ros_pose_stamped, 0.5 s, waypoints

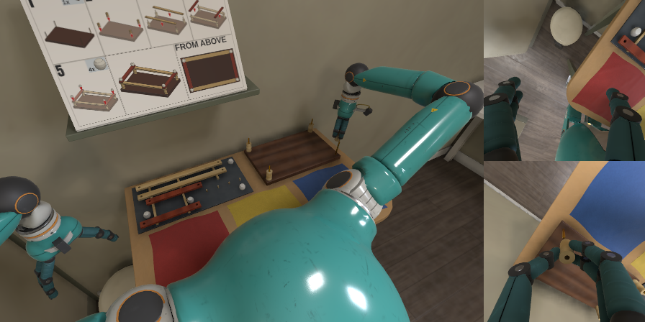R 362 -571 130, -1 2 -100, -51 86 2, 10, tips 0 -13 145, 12 15 146, -12 13 146. L 332 329 184, 1 -1 -100, 34 -94 1, 126, tips 0 75 145, 12 -74 147, -12 -74 147. Base. Camera -74 147 719, 61 -38 -69, -55 -84 -3
right_pose: {position: {x: 0.3622, y: -0.5714, z: 0.1299}, orientation: {x: 0.267, y: -0.964, z: -0.009, w: 0.002}}
right_gripper: {position: 0.0096}
right_thumb: {thumb_x: 0.0000, thumb_y: -0.0128, thumb_z: 0.1455}
right_index: {index_x: 0.0115, index_y: 0.0147, index_z: 0.1463}
right_middle: {middle_x: -0.0115, middle_y: 0.0131, middle_z: 0.1461}
left_pose: {position: {x: 0.3316, y: 0.3295, z: 0.1840}, orientation: {x: 0.985, y: 0.173, z: 0.002, w: 0.004}}
left_gripper: {position: 0.1261}
left_thumb: {thumb_x: 0.0000, thumb_y: 0.0751, thumb_z: 0.1454}
left_index: {index_x: 0.0115, index_y: -0.0741, index_z: 0.1465}
left_middle: {middle_x: -0.0115, middle_y: -0.0741, middle_z: 0.1465}
base: {forward: 0.0000, left: 0.0000, turn_left: 0.000}

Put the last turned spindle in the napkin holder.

right_pose: {position: {x: 0.3535, y: -0.5829, z: 0.1296}, orientation: {x: 0.267, y: -0.964, z: -0.008, w: 0.003}}
right_gripper: {position: 0.0000}
right_thumb: {thumb_x: 0.0000, thumb_y: -0.0071, thumb_z: 0.1435}
right_index: {index_x: 0.0115, index_y: 0.0088, index_z: 0.1449}
right_middle: {middle_x: -0.0115, middle_y: 0.0113, middle_z: 0.1456}
left_pose: {position: {x: 0.3315, y: 0.3293, z: 0.1836}, orientation: {x: 0.985, y: 0.170, z: 0.004, w: 0.005}}
base: {forward: -0.0005, left: 0.0004, turn_left: 0.000}
